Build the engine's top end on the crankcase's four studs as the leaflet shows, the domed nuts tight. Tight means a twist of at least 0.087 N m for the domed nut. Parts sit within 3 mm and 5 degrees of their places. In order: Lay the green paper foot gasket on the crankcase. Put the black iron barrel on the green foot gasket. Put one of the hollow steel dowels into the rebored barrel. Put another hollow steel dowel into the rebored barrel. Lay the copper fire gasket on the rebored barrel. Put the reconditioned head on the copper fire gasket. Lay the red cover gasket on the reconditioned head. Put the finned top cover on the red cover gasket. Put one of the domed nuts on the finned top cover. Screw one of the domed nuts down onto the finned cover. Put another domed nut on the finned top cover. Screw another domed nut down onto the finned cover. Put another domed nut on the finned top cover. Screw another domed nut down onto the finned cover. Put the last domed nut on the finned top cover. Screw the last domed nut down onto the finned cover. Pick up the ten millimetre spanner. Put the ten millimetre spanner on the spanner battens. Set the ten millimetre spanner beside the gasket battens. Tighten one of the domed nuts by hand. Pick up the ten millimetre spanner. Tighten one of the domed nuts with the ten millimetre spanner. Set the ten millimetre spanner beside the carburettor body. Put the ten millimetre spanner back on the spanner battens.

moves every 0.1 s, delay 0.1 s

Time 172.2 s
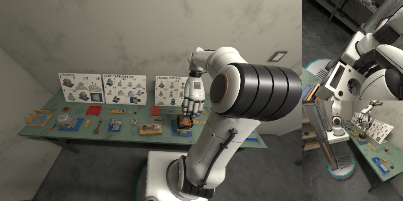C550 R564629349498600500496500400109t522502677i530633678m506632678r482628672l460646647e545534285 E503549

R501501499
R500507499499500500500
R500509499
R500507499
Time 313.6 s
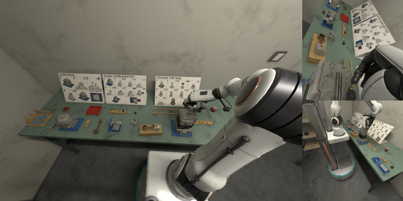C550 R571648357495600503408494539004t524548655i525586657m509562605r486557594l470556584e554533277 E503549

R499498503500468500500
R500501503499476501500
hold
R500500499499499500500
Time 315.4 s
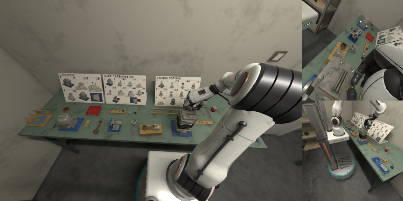C550 R571649357494600500400494499000t524552655i526582657m509562605r486557594l470556584e559537287 E503549

Rt500503500i501495500
Rt500498500i501495500
Rt500502498i500497498
Rt501510494i501491494m500500497r500500497l500500497
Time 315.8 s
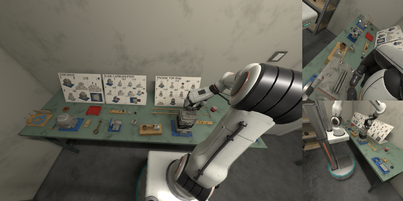C550 R571649357494600500400494500000t524552655i526578658m509562605r486557594l470556584e559537287 E503549

R501500499500501500500t502514493i502489492m500499495r500500496l501500496
R500499499t502511495i502491495r500500496l501501496
Rt502511495i502490495m500500495r500500496l501501496
Rt502512495m500500495r500500496l501501496
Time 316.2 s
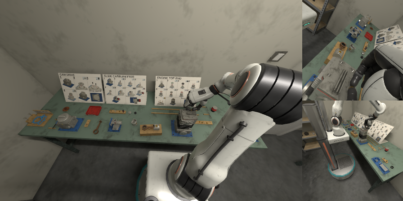C550 R571650357494600500400494501000t524553655i526578657m509561600r486557590l470556580e559537287 E503549

Ri502489494r500501496
R500499499500501500500t502512494m500500496r500501496l500501497
Rt502513494m500500496r500501496l500501497
Ri502488493m500500496r500501496l500501497
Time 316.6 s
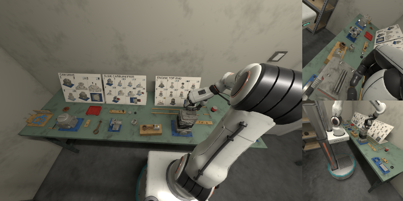C550 R571649357494600500400494502000t524553655i526578657m509562595r486558585l470558576e559537287 E503549

Rt502513493m500501496r499501497l500501497
Rr499501497
Rt503514493i503487492m500502498r499502498l500501498
R500500500500502500500
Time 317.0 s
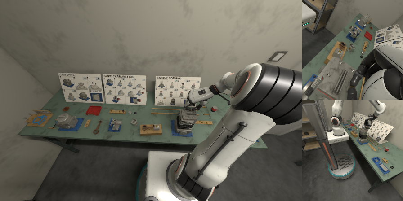C550 R571649357494600500400494502000t524553655i526578657m509563590r486559580l469559573e559537287 E503549

R500500500500506500500m500501499r500502499
R500500500500509500500t502515492i502486492r500502499
R500500500500510500500t502516492i502485491
R501500501500511500500t503517491i502484490
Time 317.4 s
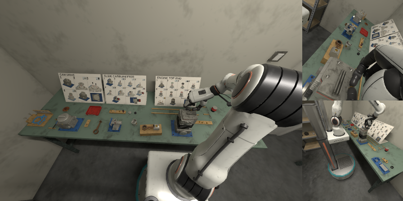C550 R571650358494600500401494512000t524553655i527578657m509564589r486561579l469559572e559536285 E503549

R501500501501511500500t503518491i502483490
R501500501501511500500t503518490i501483489
R501500501501511500500
R501500501500511500500
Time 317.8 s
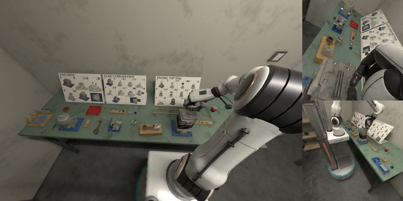C550 R571649358494600501404494528000t525553655i526578657m509564589r486561579l469559572e557535282 E503549

R501500500500511499500
R501500500501510499500
R500500500501506500500
hold
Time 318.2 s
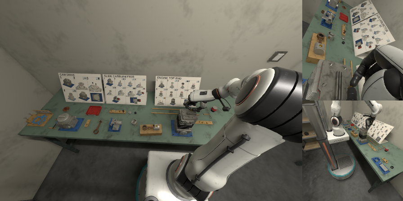C550 R572649358494600502410494542000t524553655i526578657m509564589r486561579l469559572e555533278 E503549

R500500500500501500500
hold
hold
R500499500t503514493i503487492
R500498500t501505498i501495498
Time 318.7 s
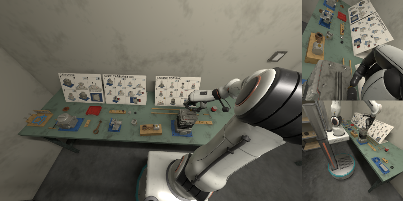C550 R571649358494600502410494543000t524553655i526578657m509564589r486561579l469559572e555533277 E503549

R500496500500499500500t500499500i500501500
R500494500500497500500t500498500
R500495500500489500500t500497500i500503500
R499498500500481500500t500494500i499507500m500499505r500498503l501498503
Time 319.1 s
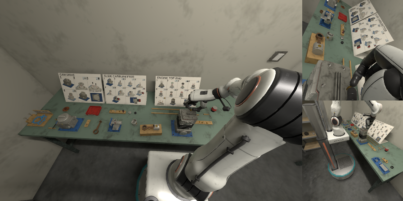C550 R572648358494600502409494542000t524553655i526578657m509564589r486561579l469559572e554533277 E503549

R499500501500478500500t500497500m500499508r500498505l500498504
R499500501499478500500m499499508r500495507l501497508
R499500500499485500500m499500509r500498508l500499506
Rm500500503r500500506l501499503
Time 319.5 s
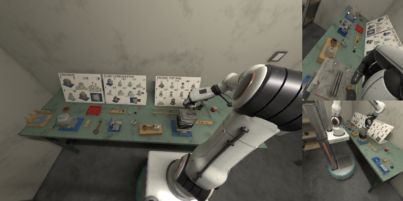C550 R571648358495600501401494513004t524548655i525585657m509563596r486558584l469557576e558536284 E503549

Rm500500503r500501505l501500502
R500500499m500500503r500500503l501500502
R500498499499501501500t500497500i500502500r500500503
R500490498497503500500m500500503r500500503l500500503
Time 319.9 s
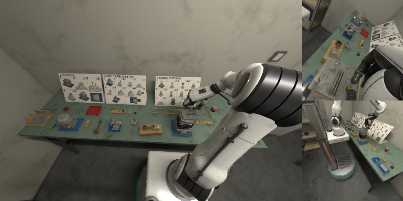C550 R571648358494600500400494508004t524548655i525586657m509562601r486557591l470556581e558536285 E503549

R500481497493507500500m500500503r500500502
R500481495483515499500
R500487492474523498500i500500499l501499501
R500490492469528498500
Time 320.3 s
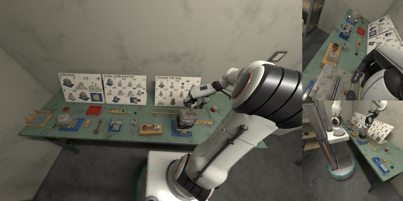C550 R571642357494599488402497521008t524546655i525588657m509562605r486557594l469556584e558536285 E503549

R500489493468530497500
R499489496468531495500
R498489498469531494500
R499489500469532493500
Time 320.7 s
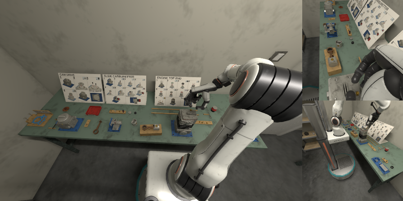C550 R571636352484584448421520558008t524545655i525588656m509562605r486557594l470555584e560538289 E503549

R499490501469532492500
R498491504470532491500
R499492507470532490500
R500494509471532489500
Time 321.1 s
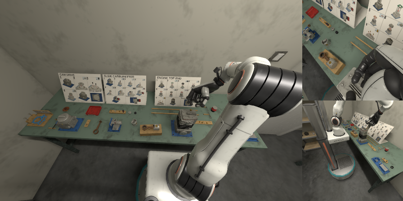C550 R569631352461557428458559569008t524545655i525588656m509562605r486557594l470555584e562540293 E503549

R501496510471532487500
R501498511472532486500
R503501511472532486500
R505503512473532485500
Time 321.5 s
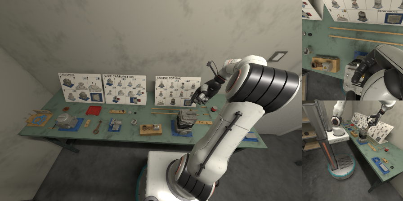C550 R568628356434536434503589546008t524545655i525588656m509562605r486557594l470555584e564542297 E503549

R507505512474532484500
R508506511474531483500
R510507510475530482500
R512509509476531481500
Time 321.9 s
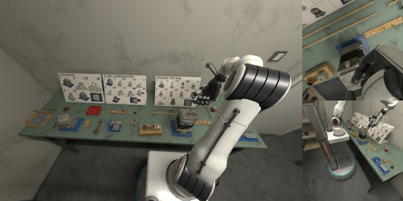C550 R570630363415533459537593498008t524545655i525588656m509562605r486557594l470555584e565545301 E503549

R514511507476531480500
R517514506477531479500
R518517505477531478500
R520519502478532477500
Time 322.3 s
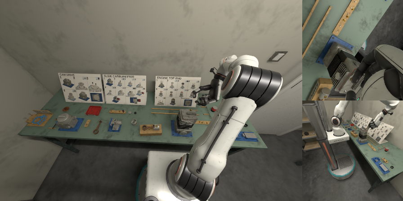C550 R576636369414550487548569447008t524545655i525588656m509562605r486557594l470555584e566547304 E503549

R521522499479531476500
R522523497480530475500
R522524496481530475500
R521525494483529475500
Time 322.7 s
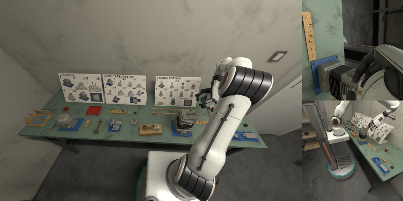C550 R587647370436577504531531410008t524545655i525588656m509562605r486557594l470555584e568551309 E503549

R522526492483528474500
R520528491484527474500
R519531491486526474500
R516535491489522478500
